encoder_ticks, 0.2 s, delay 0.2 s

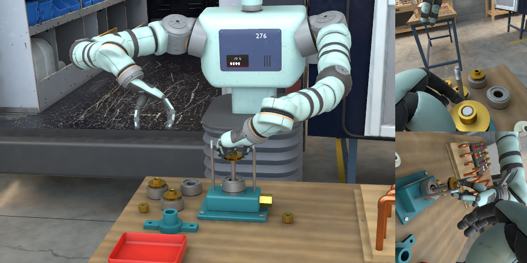R joints 65 66 -48 97 124 -70 -46, 535 -191 237, 42 4 -91, -9 100 0, 63, tips 13 1 104, 18 77 105, 3 77 105. L joints 74 19 -47 42 143 -107 -1, 507 -2 154, -58 -10 -81, -18 98 0, 25, tips 12 -13 104, 12 -64 105, 5 -38 52. Torso joints 301. Base. Camera 1831 192 673, -93 -19 -32, -19 98 -4
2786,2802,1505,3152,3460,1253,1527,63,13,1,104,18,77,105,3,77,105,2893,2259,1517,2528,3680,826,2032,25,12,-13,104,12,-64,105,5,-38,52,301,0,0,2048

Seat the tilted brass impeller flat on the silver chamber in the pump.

2786,2802,1505,3153,3460,1254,1527,62,13,2,104,17,77,105,3,77,105,2869,2218,1520,2449,3640,844,1949,10,13,-33,100,15,-44,100,5,-38,52,301,0,0,2048
